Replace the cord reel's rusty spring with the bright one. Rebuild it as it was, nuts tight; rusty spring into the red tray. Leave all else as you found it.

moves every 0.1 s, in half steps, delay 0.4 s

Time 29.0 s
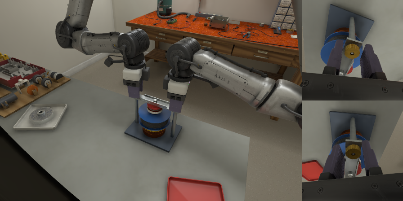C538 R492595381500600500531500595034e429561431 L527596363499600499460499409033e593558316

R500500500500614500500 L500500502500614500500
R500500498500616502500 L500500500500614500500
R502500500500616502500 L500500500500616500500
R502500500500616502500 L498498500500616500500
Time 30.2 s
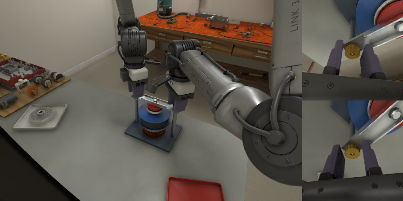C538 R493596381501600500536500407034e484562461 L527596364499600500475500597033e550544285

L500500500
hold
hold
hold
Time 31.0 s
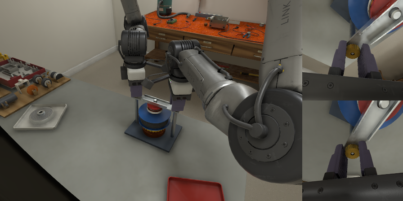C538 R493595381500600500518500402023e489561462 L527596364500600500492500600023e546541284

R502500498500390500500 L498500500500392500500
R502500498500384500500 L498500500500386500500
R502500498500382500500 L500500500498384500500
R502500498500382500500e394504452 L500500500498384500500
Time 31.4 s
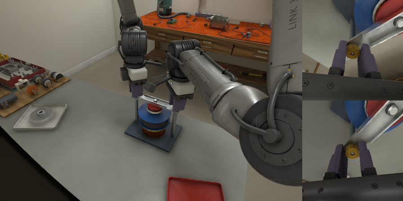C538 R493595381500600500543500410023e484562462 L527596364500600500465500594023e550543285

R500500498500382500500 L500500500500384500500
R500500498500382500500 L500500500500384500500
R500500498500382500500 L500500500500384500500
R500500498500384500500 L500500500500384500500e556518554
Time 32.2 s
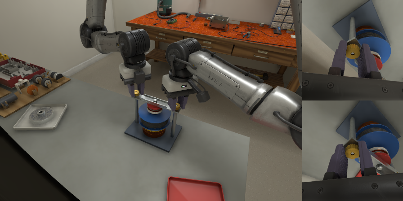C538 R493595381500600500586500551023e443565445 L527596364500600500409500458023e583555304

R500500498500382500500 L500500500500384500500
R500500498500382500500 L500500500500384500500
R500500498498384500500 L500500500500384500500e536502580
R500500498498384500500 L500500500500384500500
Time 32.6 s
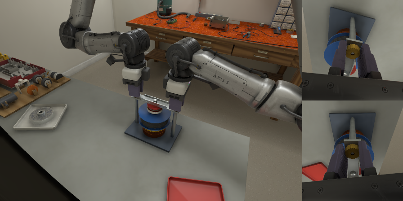C538 R493595381500600500520500598023e429561432 L527596364500600500470500405023e594558317

R500500498500382500500 L500500500500386500500
R500500498500382500500 L500500500500386500500
R500500498500382500500 L500500500500384500500e520490603
R500500498500382500500 L500500500500384500500
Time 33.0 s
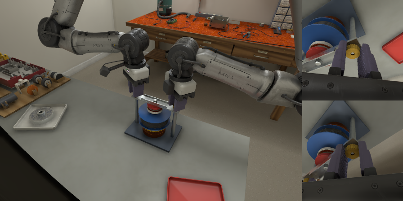C538 R493595382500600500441500581023e419555417 L527595364500600500551500414023e603559334

R500500498498382500500 L500500500500384500500
R500500498498386500500 L500500500500388500500e497478615
R500500498500394500500 L500500500500396500500
R500500498500420500500 L500500500500422500500
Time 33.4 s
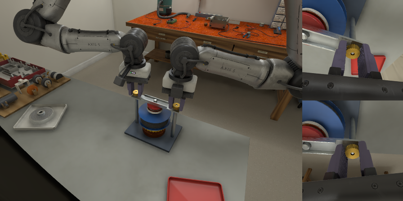C538 R493595382500600500401500510023e413546399 L527595364500600500598500480023e608558354

R500500498500458500500 L500500500500460500500
hold
hold
R500500498500500500510 L500500500500502500510
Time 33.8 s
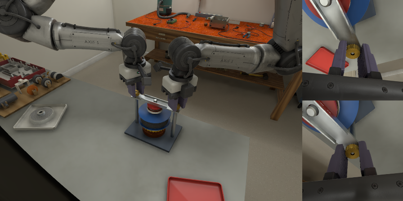C538 R493595382500600500422500438023e412535381 L527595364500600500584500554023e608553378

hold
hold
hold
hold
hold
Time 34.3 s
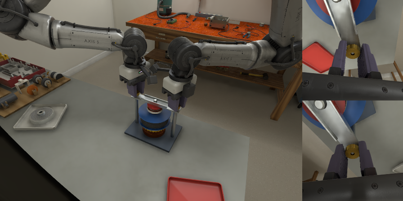C538 R493595382500600500429500430023e413532376 L527595364500600500578500562023e607552384

R500500500500506500500 L500500500500506500500
R502502500500540500500 L500500498500540500500e508514451
R502502500500578500500 L500500498500576500500
R500502500500602500500 L500500498500602500500e510526389
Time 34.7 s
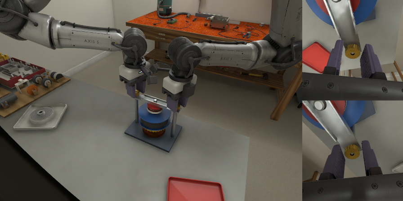C538 R493595381500600500429500430033e413532376 L527595364500600500578500562033e607552383

R498500500500612500500 L500502502500612500500
R500502500500616500500 L500502500500616500500
R502500500500616500500 L500500500500616500500e485516385
R500500500500614500500 L500500498500616500500
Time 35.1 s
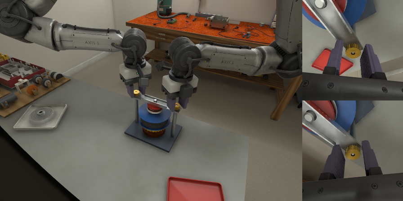C538 R493595381500600500408500460033e412536383 L527595363500600500595500531033e608554375

R500500500500614500500 L500500498500616500500
R500502502500616502500 L500500500500616500500
R500502500500616502500 L500500500500614500500e463500407
R500500500498616500500 L500500500500614498500
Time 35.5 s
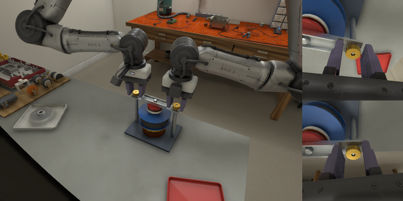C538 R493595381500600500409500541033e413547401 L527595364500600500587500450033e607558351

R500500500498614500500 L500500500502616498500
R500500502500614500500 L500500502502616498500
R500500498500616500500 L500500498500614500500
R500500500500616500500 L498500500500614500500
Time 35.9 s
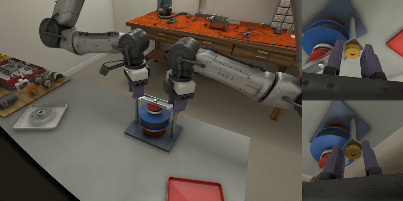C538 R493596381500600501469500595033e420555417 L527596363500600499521499402033e602559331

R502500500500616502500 L500500500502616500500
R502500500500614502500 L500500500502616500500e439482432
R500500500500614500500 L500500498500616500500
R498500500498614500500 L498500500500616500500
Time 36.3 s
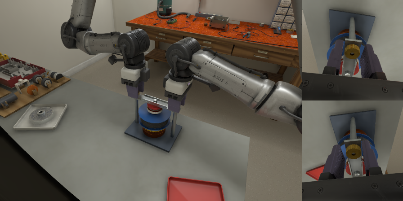C538 R492595381501600500550500587033e430561433 L527596363500600499442499419033e592558315

R500500500498616500500 L500500502500614500500
R502500500500616500500 L500500500500614500500
R502500500500614500500 L500500500500614498500
R500500500500614502500 L498500500500616498500
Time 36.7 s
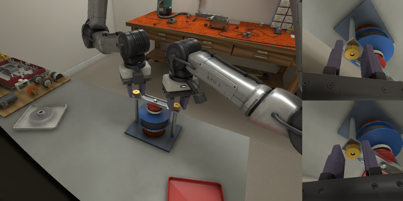C538 R492595381501600500598499522033e445565446 L527596363500600500401500489033e580555301

R500500500500614502500 L500500500500614500500
R502500500500610500500e604482522 L500500500500608500500
R502500500500596500500 L500498500500596500500
R500500500500560502500 L498500500500560500500
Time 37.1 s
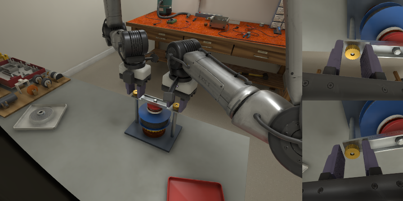C538 R493596381501600500582500443033e465565456 L527596363500600499425500566033e565550291

L500500500502524498500
L502500500
R500498498498498500467 L500498498500498500467
L500500500
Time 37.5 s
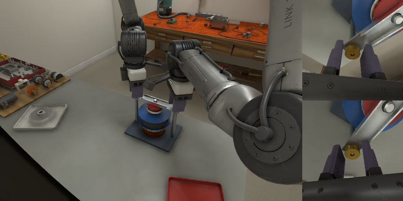C538 R493596381501600501522500402033e486562462 L527596363499600499488500599033e548543285

R500500500
L500500500500500500500
hold
hold
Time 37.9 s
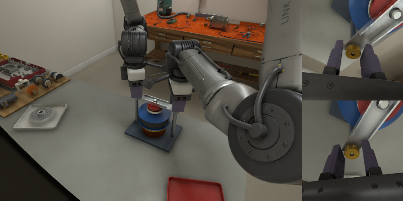C538 R493595381500600500518500402033e489561462 L527595363500600500492500600032e545541284

R500500498500494500500 L500500500500494500500
R500500498500460500500 L500500500500460500500
R500500498500422500500 L500500500500422500500
R500500498500398500500e394520478 L500500500500398500500
R502500498500388500500 L500500500500388500500
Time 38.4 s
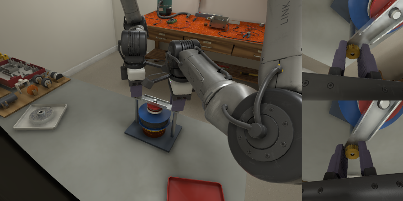C538 R493595381500600500519500402023e489561462 L527596364500600500492500600023e545542284

R502500498500382500500 L500500500500384500500
R502500498500382500500 L500500500500384500500
R500500498500382500500 L500500500500386500500
R500500498500382500500 L500500500500384500500
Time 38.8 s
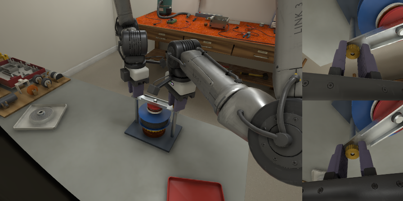C538 R493595381500600500560500420023e476564460 L527596364500600500448500585023e557546287

R500500498500382500500e407492441 L500500500500384500500
R500500498500382500500 L500500500500384500500
R500500498500382500500 L500500500500386500500e554516556
R500500498500382500500 L500500500500384500500
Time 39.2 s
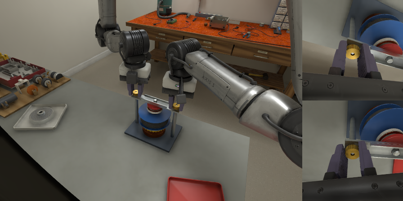C538 R493595381500600500600500491023e455566452 L527596364500600500402500519023e574553296

R500500498500384500500 L500500500500384500500
R500500498500382500500 L500500500500384500500
R500500498500382500500 L500500500500386500500
R500500498500382500500 L500500500500386500500e542506573
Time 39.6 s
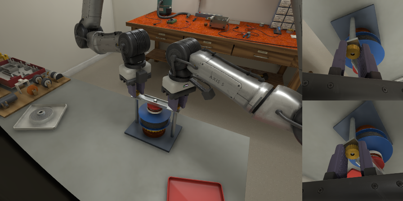C538 R493595381500600500574500568023e437563440 L527596364500600500420500440023e587556308

R500500498500384500500 L500500500500384500500
R500500498500382500500 L500500498500384500500
R500500498500382500500 L500500500500384500500
R500500498500382500500 L498500500500384500500e527496594
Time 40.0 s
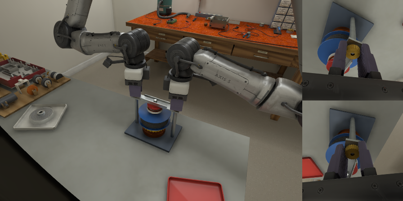C538 R493595381500600500499500600023e425559426 L527595364500600500491500400023e598559323

R500500498500382500500 L500500498500384500500
R500500498500382500500 L500500498500386500500
R500500498500382500500 L500500498500386500500
R500500498500384500500 L500500498500386500500e500482612
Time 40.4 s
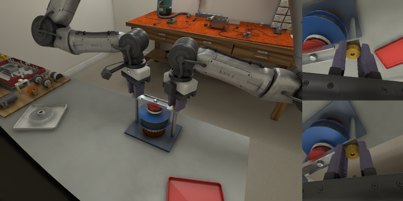C538 R493595382500600500426500567023e416552410 L527595364500600500568500426023e605559341

R500500498500390500500 L500500498500390500500
R500500498500402500500 L500500498500404500500
R500500498500438500500 L500500498498440500500e489484561
hold
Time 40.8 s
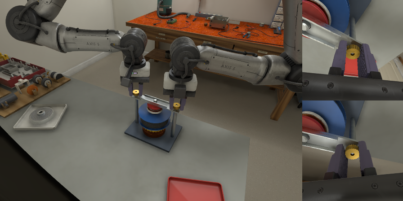C538 R493595382500600500401500489023e412542392 L527595364500600500600500500023e609556363

R500500498500496500500
L500500500500502500500
R500500498500498500510 L500500498500502500510
hold
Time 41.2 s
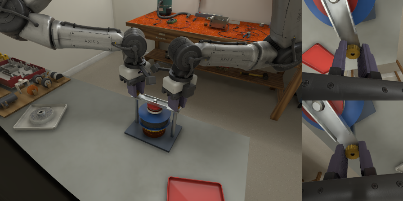C538 R493595382500600500427500431023e413532376 L527595364500600500579500561023e607552383

hold
hold
L500500500
hold
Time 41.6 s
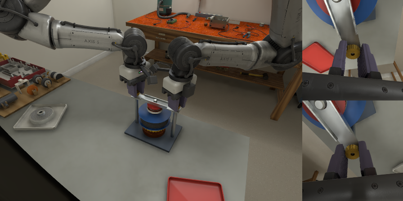C538 R493595382500600500429500430023e413532376 L527595364500600500578500563023e607552383

R500500500500508500500 L500500502500506500500
R500500500500540500500 L500500500500540500500
R500502500500578500500 L500500500500578500500e512520417
R502502500500602500500 L500502500500602500500
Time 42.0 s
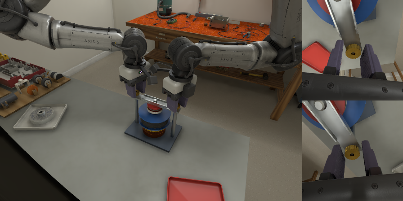C538 R493595381500600500429500429033e413532376 L527595363500600500578500562033e607552383

R500502500500612500500 L500502500500612500500e501522382
R500502502500614500500 L500502500500616500500
R500500500498616500500e517554595 L500500498500616500500
R502500500498616500500 L500500500502616498500
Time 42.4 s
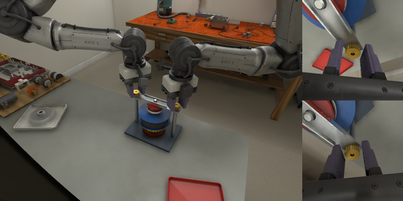C538 R493595381500600500408500460033e412536382 L527595363500600500595500530033e608554374

R500500500500616500500 L500500500502614498500e470508396
R498500500500614500500 L498500500500614500500
R500502500500614502500 L500500500500616500500
R502502502500616502500 L500500502502616500500
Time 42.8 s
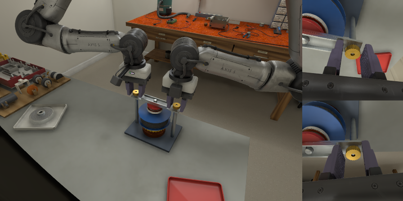C538 R493595381500600500409500541033e413547401 L527596363500600499587500450033e608558351

R500500500500616500500 L500500500502614500500
R500500500498616500500 L498500500500614500500e452492419
R500500500498614500500 L500500500500616500500
R502500500500614500500 L500500498500616498500
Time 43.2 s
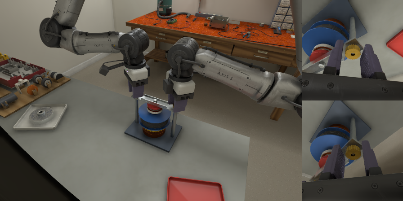C538 R493596381500600500468500595033e420555418 L527596364500600499521499402033e601559331

R500500500500614500500 L500500500500616498500
R500500500500616500500 L498500500500614500500
R500500500500616500500 L500500500502614500500
R500500500500616500500 L500500500502616500500
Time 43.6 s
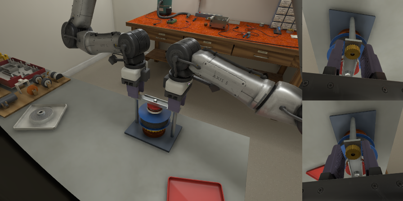C538 R493596381500600500549500587033e431561433 L527596363500600500442499419033e592558314

R500500500500614502500 L500500500500616500500
R500500500500614502500 L500500500500616500500e420474448
R502500500500616500500 L500498500500614498500
R502500498498616500500e599494535 L498498500500614498500
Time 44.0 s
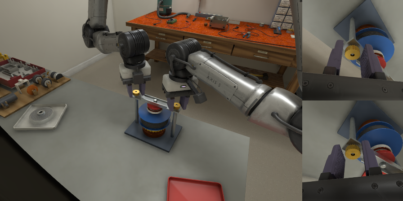C538 R493596381501600500598499522033e445565446 L527596363500600500401500488033e580554302

R502500500500614502500 L500500502500614500500
R500500498500608502500 L500500500500610500500
R500500500500596500500 L500500500500596498500
R500500502498560500500 L498500500502560498500
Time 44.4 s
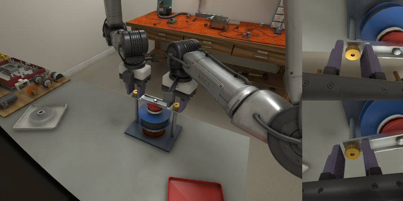C538 R493596381501600500581500442033e465565456 L527596363500600499425500566033e565549291

R500498500
hold
R502500498500498500467 L500500500500498500467
hold
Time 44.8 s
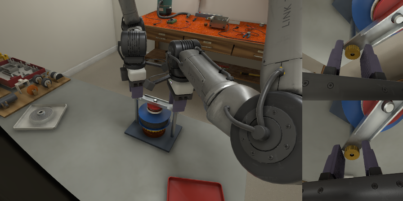C538 R493596381501600500522500402033e486562461 L527596364500600499488501599033e547543285

R500500500
hold
hold
hold
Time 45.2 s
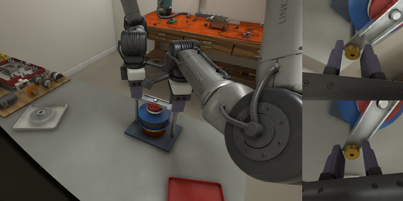C538 R493596381500600500518500402033e489561462 L527596363500600500492500600033e544541284

R500500498500494500500 L500500500500494500500
R502500498500460500500e453510494 L500500500500462500500
R502500498500422500500 L500500500500424500500
R502500498500398500500 L500500500500398500500
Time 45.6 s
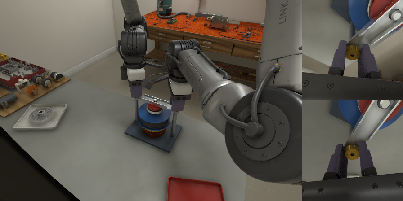C538 R493596381500600500519500402024e489561462 L527596364500600500492500600023e544541284

R502500498500388500500 L500500500500388500500
R502500498500382500500e389512462 L500500500500384500500
R502500498500382500500 L500500500500382500500
R500500498500382500500 L500500500500382500500
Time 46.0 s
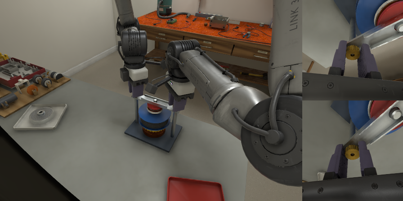C538 R493596381500600500552500415023e481563461 L527596363500600500457500590023e551544285

R500500498500382500500 L500500500500384500500
R500500498500382500500 L500500500500384500500
R500500498500382500500 L500500500500384500500
R500500498500382500500 L498500500500384500500
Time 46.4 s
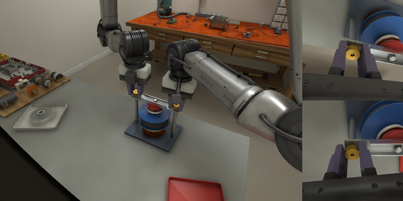C538 R493596381500600500598500480023e459566454 L527596363500600500404500529023e569551293

R500500498500382500500e423482432 L498500500500384500500
R500500498500382500500 L498500500500384500500
R500500498500382500500 L498500500500384500500
R500500498500384500500 L498500500500384500500
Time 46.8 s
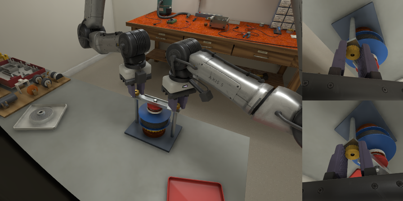C538 R493595381500600500580500560023e442564443 L527596363500600500414500449023e584555304

R500500498500382500500 L498500500500384500500e540506575
R500500498500382500500 L498500500500384500500
R500500498500382500500 L498500498500384500500
R500500498500384500500 L498500498500384500500
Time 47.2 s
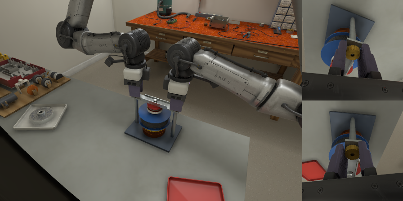C538 R493595381500600500510500600023e428560429 L527596364500600500480500402023e595558319

R500500498500382500500 L498500498500384500500e527498594
R500500498500382500500 L498500498500384500500
R500500498500382500500 L498500498500386500500
R500500498500384500500 L500500498498386500500e510484610
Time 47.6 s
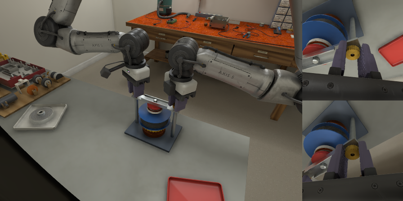C538 R493595382500600500433500574023e418553414 L527596364500600500560500420023e604559336

R500500498500384500500 L500500498498386500500
R500500498500390500500 L500500498498390500500
R500500498500402500500 L500498498498404500500e489476599
R500498498502440500500 L500496498498440500500
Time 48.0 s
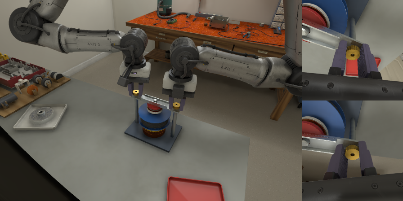C538 R493595382500600500400500500023e413544396 L527596364500600501600500490023e608558357

R500494498500476500500 L500494498500476500500
hold
hold
hold
